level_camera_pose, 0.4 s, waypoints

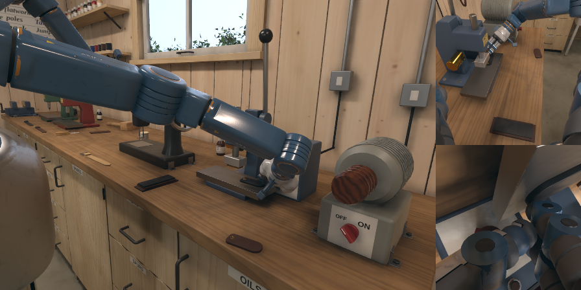R 171 281 719, 2 62 79, -71 -54 44, 0, tips 0 11 106, 12 25 124, -16 23 124. L -270 10 881, 84 20 -51, -51 -3 -86, 115, tips 0 72 116, 15 -71 117, -15 -71 117. Camera 339, 1 23 97, 100 -3 0
R543570430502562579429446544000t500500500i500500500m500500500 L432502470584520449449497414115t500500500i500500500m500500500

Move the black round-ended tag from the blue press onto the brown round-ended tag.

R541567434502562579428446544000i501498500m499500500
